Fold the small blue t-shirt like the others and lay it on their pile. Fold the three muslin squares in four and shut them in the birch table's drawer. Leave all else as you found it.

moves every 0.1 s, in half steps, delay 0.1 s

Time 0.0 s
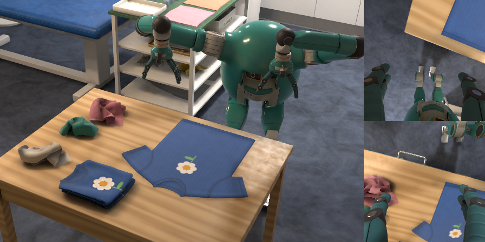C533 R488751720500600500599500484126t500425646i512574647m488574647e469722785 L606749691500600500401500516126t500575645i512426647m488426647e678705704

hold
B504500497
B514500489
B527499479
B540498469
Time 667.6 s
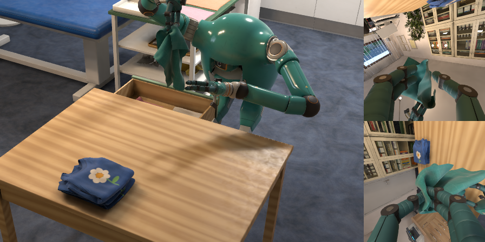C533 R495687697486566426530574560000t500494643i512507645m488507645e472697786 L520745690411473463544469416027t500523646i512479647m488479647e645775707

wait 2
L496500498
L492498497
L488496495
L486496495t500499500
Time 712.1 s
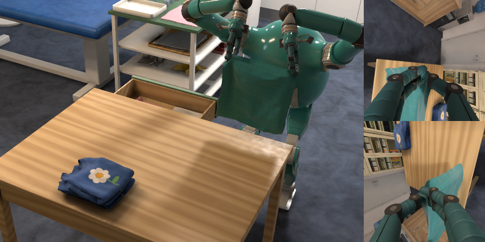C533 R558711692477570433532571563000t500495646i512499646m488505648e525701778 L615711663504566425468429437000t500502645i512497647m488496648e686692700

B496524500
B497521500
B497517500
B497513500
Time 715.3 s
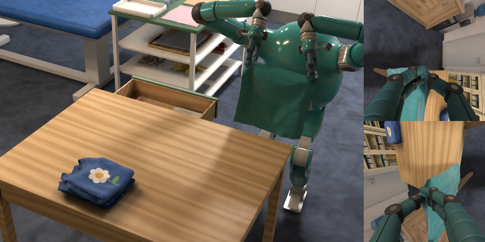C533 R576722701477571433532571563000t500495646i512499646m488505648e531703781 L633722672504566425468429437000t500502645i512497647m488496648e701693696

hold
hold
hold
hold
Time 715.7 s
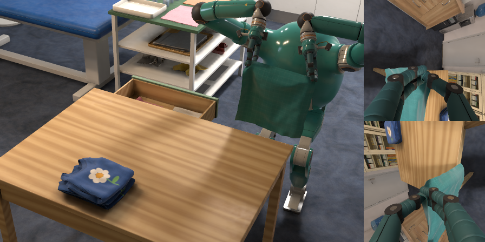C533 R576722701477570433532571563000t500495646i512499646m488505648e531703781 L632722672504566425468429437000t500502645i512497647m488496648e701693696

hold
hold
hold
hold
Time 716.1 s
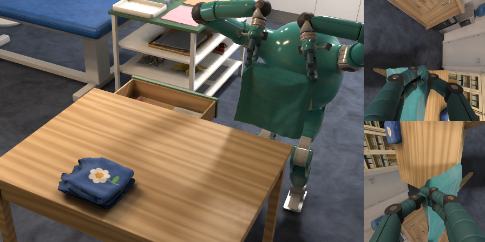C533 R576722701477570433532571563000t500495646i512499646m488505648e531703781 L632722672504566425468429437000t500502645i512497647m488496648e701693696

hold
hold
hold
hold
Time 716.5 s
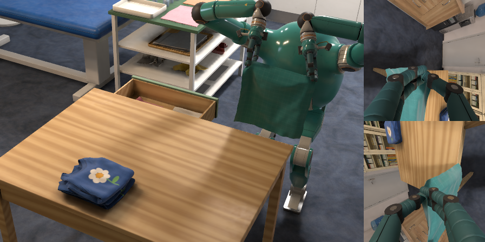C533 R576722701477570433532571563000t500495646i512499646m488505648e531703781 L632722672504566425468429437000t500502645i512497647m488496648e701693696

hold
hold
hold
R502504502 L504502500
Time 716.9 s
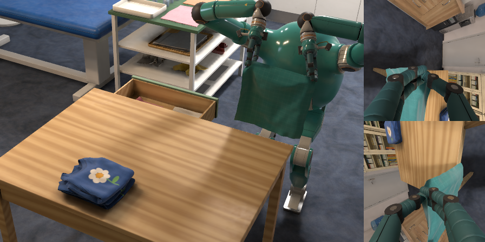C533 R576722701477570433532571563000t500495646i512499646m488505648e531703781 L632722672504566425468429437000t500502645i512497647m488496648e701693696

R504508502 L506504501500502500500
R506512501 L508506501
R508516501500500498500 L508512501
R506522501 L506516501
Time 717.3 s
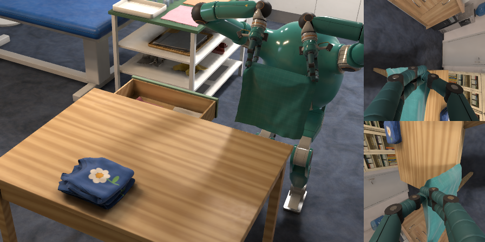C533 R577724702477570433532571563000t500495646i512499646m488505648e531704780 L634723673503565424468429437000t500502645i512497647m488496648e703694695

R504524502 L506520499
R502526500e498502502 L504522498
R500530498498500500500 L502526498
R497534494 L497532494e500506496
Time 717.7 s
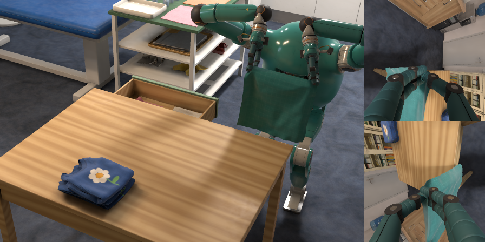C533 R578730702478570433532571563000t500495646i512499646m488505648e530705781 L635728673503566425468429437000t500502645i512497647m488496648e704696694

R493540489 L493538489
R491538483 L491538483
R488532479 L490534479
R485522471 L485522469
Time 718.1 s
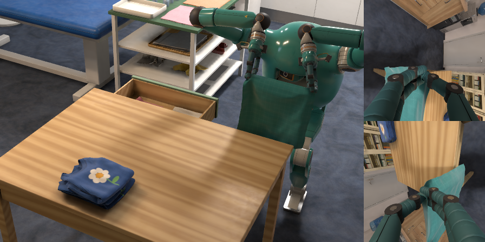C533 R576737699478570432532571563000t500495646i512500646m488505648e529708780 L634735670503566425468429437000t500502645i512497647m488496648e703697693

R481514462 L478514460
R476510452 L474510450
R471508444 L471508444
R471508444e506508481 L471508444e481508494
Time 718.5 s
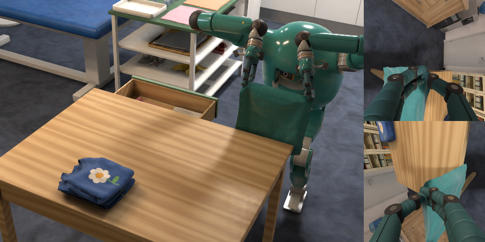C533 R572741690478570432532571563000t500495646i512500646m488504648e529712776 L629738660504566425468429437000t500502645i512497647m488496648e699702690

R471510446 L471512444
R473516448 L472516448
R474522450 L474522450
R476526452 L476524450
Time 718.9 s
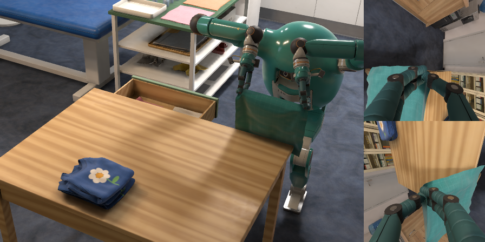C533 R566743678478570432533571563000t500495646i512500646m488504648e530715771 L623741649504566425468429437000t500502645i512497647m488496648e694705688

R476526454 L476528452
R478528458 L478528458
R480528460 L478528460
R481526463 L481528462
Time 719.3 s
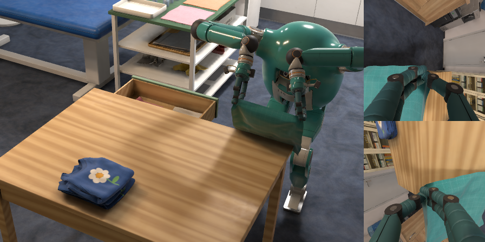C533 R561749668478570432532571563000t500495646i512500646m488504648e531719767 L618747639504566425468429437000t500502645i512497647m488496648e689709686

R483526465 L481528465
R483528467e507510485 L483530467e478514496
R483528469 L483530467e480512498
R485526471 L485528469
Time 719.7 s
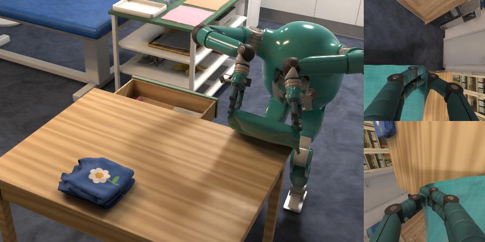C533 R557755661478570432532571563000t500495646i512500646m488504648e532722763 L614754631504566425468429437000t500502645i512497647m488496648e685713685

R486528473 L486528473
R490524479 L488522481
R493516487 L493518487
R496508494
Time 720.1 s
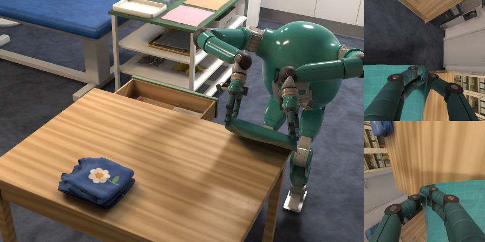C533 R554760656478570432532571563000t500495646i512500646m488504648e533725761 L611759626504566425468429437000t500502645i512497647m488496648e682716684

hold
hold
L500500500
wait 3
R500502496 L498502496
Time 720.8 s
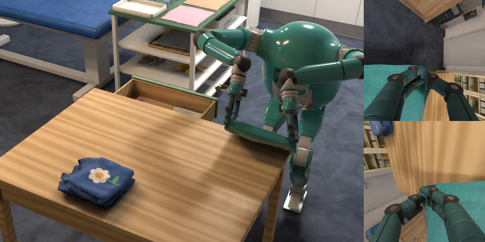C533 R554761655478570432532571562000t500495646i512500646m488504648e533725761 L611760625503565424468429437000t500502645i512497647m488496648e682716684

R497502492 L495502492
R495504488502500502500 L493504489
R493506485 L493506485
R492506483 L492508483
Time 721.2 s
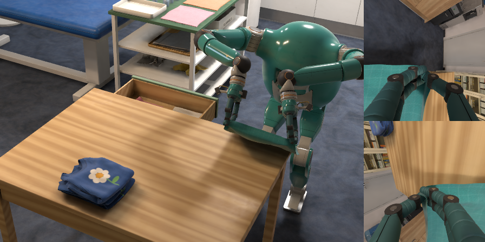C533 R553762653477570433532571563000t500495646i512500646m488504648e534726759 L609761623504566425468429437000t500502645i512497647m488496648e680717684

R491506483 L491506483
R493504487 L491504487
R495502490 L495502490
hold
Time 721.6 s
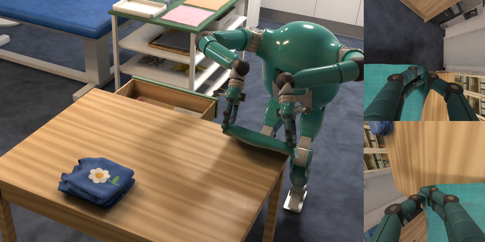C533 R551763650477570433532571563000t500495646i512500646m488504648e536727757 L608762620504566425468429437000t500502645i512497647m488496648e678719684

R500500498
hold
hold
hold
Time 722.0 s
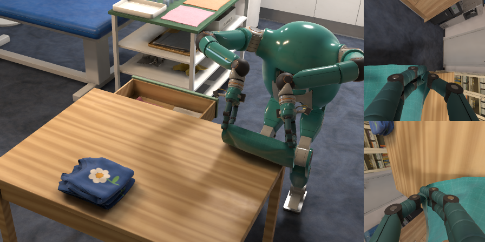C533 R551763650477570433532571563000t500495646i512500646m488504648e536727757 L608762620503565424468429437000t500502645i512497647m488496648e678719684

hold
hold
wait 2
R503500506 L503502506
R505502514 L507502513
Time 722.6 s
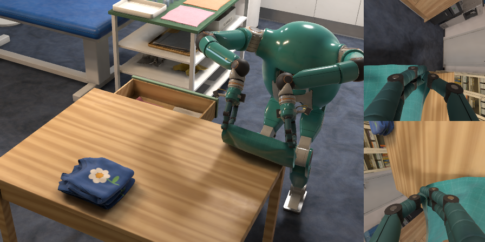C533 R551763650477570433532571563000t500495646i512500646m488504648e536727757 L608762620503565424468429437000t500502645i512497647m488496648e678719684

R510504521 L512504523
R514506527 L515506529
R517508531 L517510533
R515510531 L517512535
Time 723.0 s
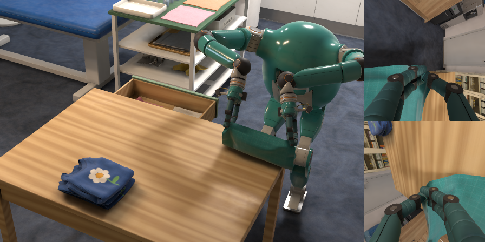C533 R554764655477570433532571563000t500495646i512500646m488504648e533727760 L611763626503565424468429437000t500502645i512497647m488496648e682718683

R515514533 L519514537
R517516535500500500500 L519516537500498500500
R519518535498500500500e486496521 L519520537
R517520537 L519522537498500500500e518498498
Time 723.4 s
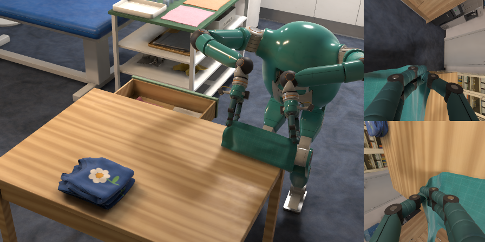C533 R558768663477570432532571562000t500495646i512500646m488504648e530727764 L615767634504565424468429437000t500502645i512497647m488496648e686718683

R517522535498500502500 L521524536498500502500e518498498
R517526535496500502500 L519526537498500502500e514498499
R517528533496500502500 L519530535496500502500
R517528531496500502500 L517530535
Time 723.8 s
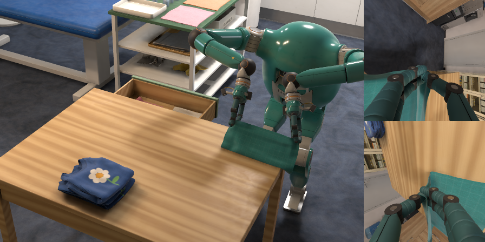C533 R562773670476567430531573560000t500495646i512500646m488504648e528728767 L619772642502563422469426440000t500502645i512497647m488496648e690718682

R516528529496500502500 L517530533496498500500
R515528529494500503500 L515528529494498503500
R512526527494498503500 L514528527494500503500
R512526525494498503500 L514526525496500502500
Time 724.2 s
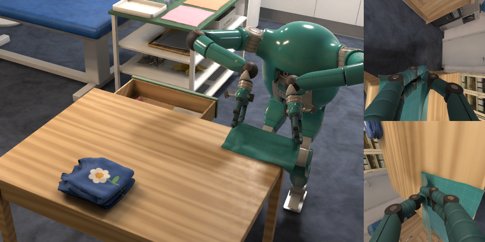C533 R565778676475564427529576557000t500495646i512500646m488505648e526731769 L622778648501560420471424442000t500502645i512497647m488496648e691720681

R512524521494500504500 L512524523494500503500
R510520519494500504500 L510524521494500503500
R507516515496500502500 L507520515496500502500
R505512510 L507512509496500502500
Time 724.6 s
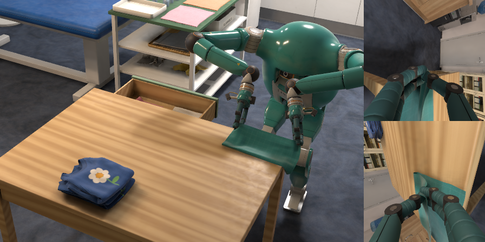C533 R567783681474561425527579554000t500496646i512500646m488505648e525734769 L624783652500557418473421445000t500502645i512497647m488496648e691723681

R503506506498500500500 L503506506
hold
R500502500
L500500500
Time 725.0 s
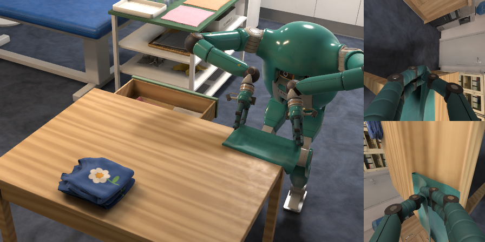C533 R567784681474560424527580554000t500496646i512500646m488505648e525735769 L625784653500556417473420446000t500502645i512497647m488496648e691723680

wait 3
R502502502 L502502500
R504504506500500502500 L502506502
R505508510498500502500 L502510504498500500500
R507512511 L504512506
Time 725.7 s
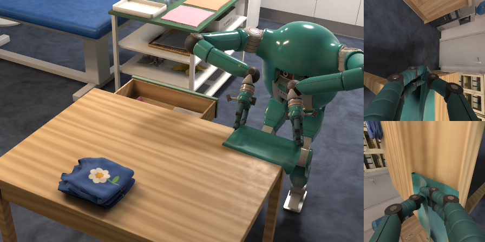C533 R568784682473560424527580554000t500496646i512500646m488505648e525736769 L625785653500556417473420446000t500502645i512497647m488496648e690724680

R507514511498500502500 L504514506498500500500
R509512511 L504514504
R509512511498500500500 L504514504498500502500
R509512511498500500500 L504512504496500502500e494502501
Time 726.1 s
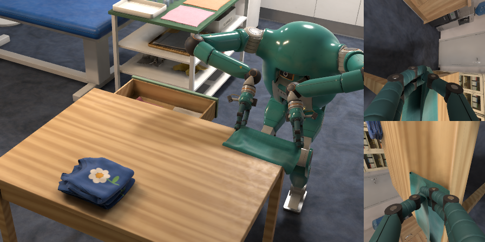C533 R569787684473558424526581552000t500496646i512500646m488505648e525737768 L626787654499555416473419447000t500502645i512497647m488496648e690726680

R507510509 L502510504
R504508506498500502500 L500508504
L502506502
R500502502
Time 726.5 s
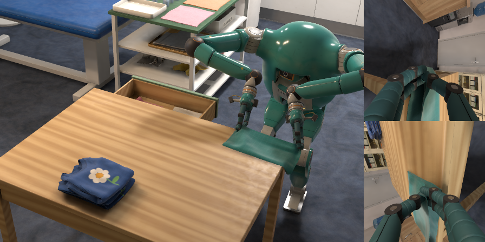C533 R571789686472557423526582551000t500496645i512500646m488504648e525739768 L626790655499553415474418449000t500502645i512497647m488496648e689726680

hold
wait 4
R498500500
hold
hold
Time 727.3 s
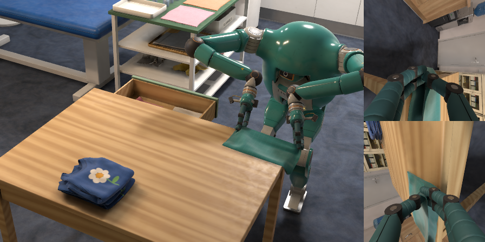C533 R570789686472557423526582551000t500496645i512500646m488504648e525739768 L626790655499553415474418449000t500502645i512497647m488496648e689726680

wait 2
R500498498 L500498498
R500496498t500512494i500493496m500488495 L500496498t500489494i500510495m500512494
R500494498t500500498i500504499m500500498 L498494498t500502498i500499498m500500497
R498494498t500498500i500506500m500501499 L498494498t500505501i500497500m500499499
R498494498500498498500t500488500i500515500m500510498 L498494498t500514501i500488500m500489499
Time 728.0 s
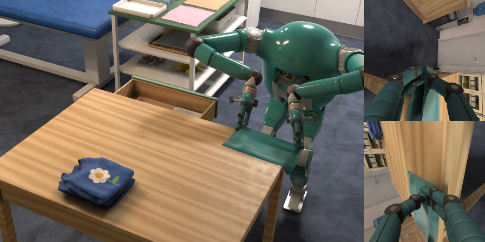C533 R570788686472557423526582551000t500495645i512501646m488506647e525738768 L626789655499553415474418449000t500503644i512496646m488494647e690725680

R500494498t500494501i500509501m500504499 L500494498t500510502i500492501m500494500
R502496502t500488500i500513500m500511500 L502496502t500513501i500487500m500488500
R505498510t500496500i500505500m500504500 L505498510t500504500i500496500m500496500
R512500523t500494500i500506500m500507500 L514500523t500505500i500494500m500494500
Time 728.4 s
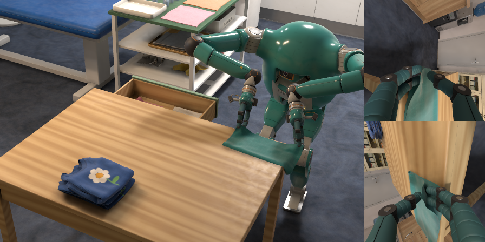C533 R570787686473557423526582551010t500486646i512513647m488512646e524738769 L626788655499553415474418449012t500516646i512486647m488486647e690725680

R519502535 L521500534t500503500
R519502537t500497500i500503500m500504500 L523502536
R515500533t500497500i500503500m500503500 L521502530t500502500i500498500m500498500
R506498524506502499500t500498500i500502500 L519498516510496505500
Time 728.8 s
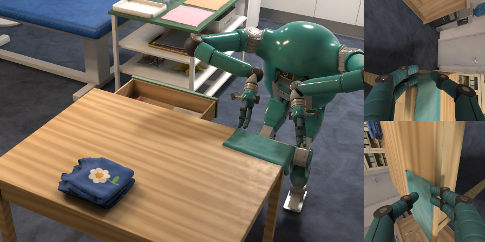C533 R574788693473557422526582551022t500480646i512519646m488519646e524738769 L631788662499553415474418449023t500521646i512481647m488481647e691725680

R499492514512502497500t500498500i500502500 L518492502523494510500t500501500i500498500m500498500e548484502
R491484513514502495500m500501500 L522488494529494514500m500499500e567482504
R481480516514502495500t500499500i500501500m500501500 L525484492529494516500t500501500m500499500e575484508
R475476516514502495500 L529482489531494515500m500499500
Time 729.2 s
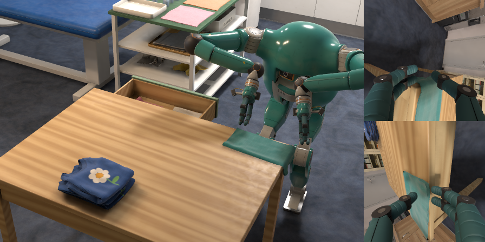C533 R573785697474564427529577557026t500478646i512521647m488521646e523734773 L635786663497566425482426435026t500522646i512479647m488479647e704722681

R469472517514502497500t500499500i500501500m500501500 L531480487531494513500t500502500i500499500
R467472517516502497500m500501500 L531480485529494514500t500501500m500499500
R467472517516502495500t500499500i500502500m500502500 L531482483529494516500t500501500i500499500m500499500
R469476517514502495500t500499500i500501500 L529486484531494515500t500501500m500499500
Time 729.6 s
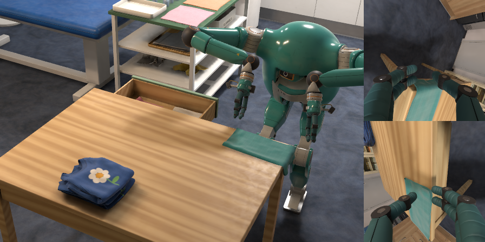C533 R567780701475572435531570565028t500477646i512522647m488522646e520728781 L641783660492580441493441420028t500523646i512478647m488478647e721721684

R471478515512502495500t500499500i500501500e495474535 L525492486529494516500i500499500m500499500
R473484514512502497500e496480528 L521496486528490518500m500499500
R475484512510502497500 L519498486526486520500t500501500i500499500m500499500
R473486512508502497500 L517498487524486520500
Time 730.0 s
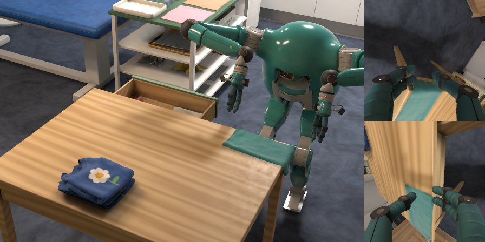C533 R561776704476578442534563570030t500476646i512523647m488523646e519725788 L647781658484590459505459409030t500524646i512477647m488477647e731723688

R473488512508500497500t500499500i500501500m500501500 L517500489524486518500t500501500i500499500m500499500
R473488512508500497500 L517502489524486518500
R473488512508502497500 L515502489524486520500t500501500i500499500m500499500
R475490514508502497500 L515502487524486520500
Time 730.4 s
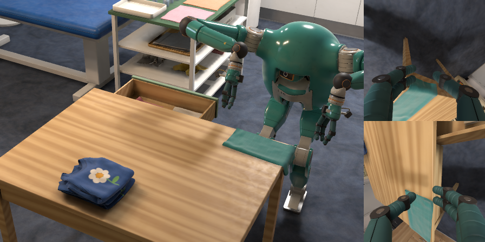C533 R555773707478581446536558573032t500475646i512524647m488524647e518724793 L650781655474593473520478405032t500525646i512476647m488476647e738725691

R475490514508502497500t500499500i500501500 L515502487524486518500t500501500i500499500m500499500
R473490512508502497500 L515502489524486518500
R473490512508502497500m500501500 L513504487524486520500t500501500i500499500m500499500
R475490512508500497500 L513504487524486520500e517502511
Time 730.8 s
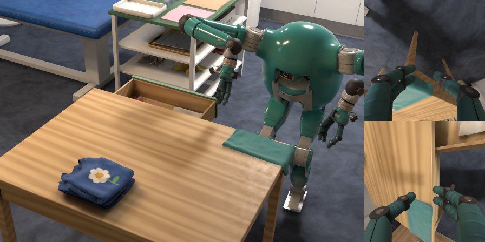C533 R549771710479585452538553576033t500474646i512525647m488524647e517723798 L653782653463592486531498405034t500526646i512475647m488475647e742727693

R475490510508500497500t500499500i500501500 L515504487524486520500i500499500m500499500
R475492510506502497500 L513504487524486520500
R477494512508502497500m500501500 L513506487526486518500t500501500i500499500m500499500
R477494512508500499500 L513504487524486518500
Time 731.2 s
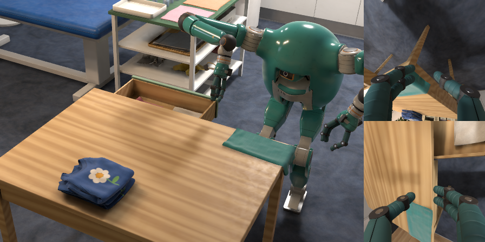C533 R544769712480588456540548578035t500473646i512525647m488525647e517723801 L655783651450587498540521411036t500527646i512474647m488474647e745728695

R477492512508500499500 L515506489524484520500t500501500i500499500m500499500
R479494512508502497500 L515506489524484520500
R479494510506502497500 L515506487524486520500t500501500i500498500m500498500
R481496510 L515506487526488518500
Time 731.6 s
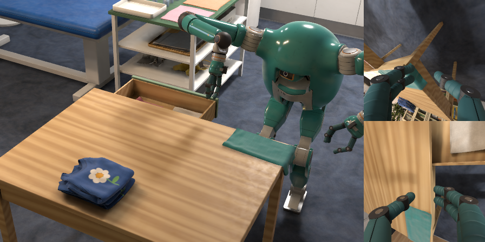C533 R539768715481590461541543581035t500473646i512526647m488526647e516723803 L658784648438578506545542421037t500528646i512473647m488473647e748730696

R481496510502500500500t500499500i500501500m500501500 L515508487528490518500t500502500
R481496510 L515510487528492518500i500499499
R483496509 L515512487528492518500i500498499m500499499
R483496509 L515514487528492518500t500501500
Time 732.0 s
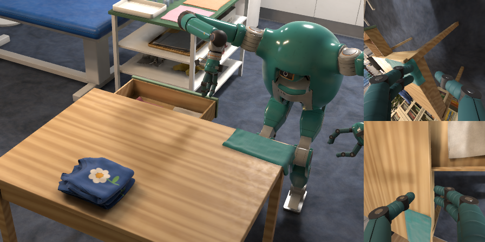C533 R535767717481591463541542581037t500473646i512526647m488526647e516723807 L661785646427567516543563435041t500530646i512472647m488472647e747733695

R483496508t500499500i500501500 L515516487528492518500t500502500i500498500m500498500
R483496508 L515518485526490518500
R483496509 L515518485526490520500i500499500m500498500
R485496509 L515520487528492520500i500499500
